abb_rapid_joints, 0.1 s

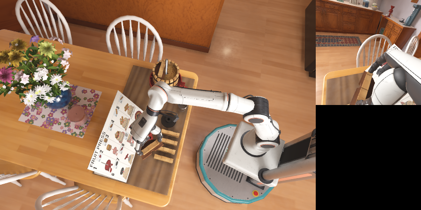R joints -19 24 66 14 90 -71, 582 371 1016, -30 17 -94, 43 90 3, 60, tips 21 12 177, 21 123 178, 9 64 89, -14 60 80, -31 60 72. Torso joints 318. Base. Camera 429 574 2086, 19 -35 -92, -88 -47 0
MoveAbsJ [-19.5,24.4,65.8,14.2,90.1,-70.9], vmax, fine, tool0;
g_MoveTo 60.3;
Set_thumb [21.3,11.6,176.8];
Set_index [20.8,122.9,177.9];
Set_middle [8.9,63.6,88.7];
Set_ring [-14.2,59.8,79.6];
Set_little [-31.3,59.6,72.1];
Set_torso [317.8];
Set_base [0.0,0.0,0.0];

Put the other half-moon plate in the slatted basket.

MoveAbsJ [-16.3,18.0,69.7,12.8,87.2,-62.4], vmax, fine, tool0;
g_MoveTo 45.3;
Set_thumb [22.6,32.3,175.6];
Set_index [22.3,102.2,177.0];
Set_middle [8.9,63.6,88.6];
Set_ring [-14.4,60.2,79.2];
Set_little [-30.8,59.6,72.1];
Set_base [-0.1,0.0,0.0];
